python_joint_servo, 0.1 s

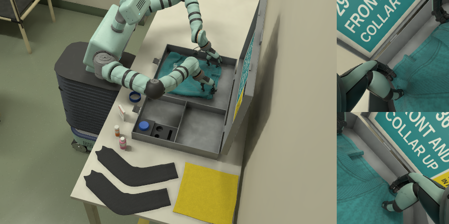R joints 113 51 -88 100 -148 81 -118, 647 -68 28, 9 0 -100, 100 0 9, 33, tips 12 17 105, 18 63 105, 3 62 105. L joints 118 63 -99 107 78 -70 104, 638 137 27, 7 -1 -100, -100 -1 -7, 33, tips 13 -17 104, 18 -62 105, 3 -62 105. Torso joints 96. Base. Camera 684 -1351 1426, -11 61 -79, 96 26 6
right.servo_j([1.965, 0.891, -1.536, 1.746, -2.582, 1.421, -2.066])
right.gripper.move(0.033)
right.move_thumb(0.012, 0.017, 0.105)
right.move_index(0.018, 0.063, 0.105)
right.move_middle(0.003, 0.062, 0.105)
left.servo_j([2.066, 1.091, -1.723, 1.867, 1.359, -1.228, 1.821])
left.gripper.move(0.033)
left.move_thumb(0.013, -0.017, 0.104)
left.move_index(0.018, -0.062, 0.105)
left.move_middle(0.003, -0.062, 0.105)
torso.move(0.096)
base.move(0.000, 0.000, 0.000)

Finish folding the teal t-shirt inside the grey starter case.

right.servo_j([1.964, 0.891, -1.536, 1.744, -2.582, 1.419, -2.067])
right.gripper.move(0.035)
right.move_thumb(0.013, 0.015, 0.105)
left.gripper.move(0.034)
left.move_thumb(0.013, -0.016, 0.105)
left.move_middle(0.003, -0.063, 0.106)
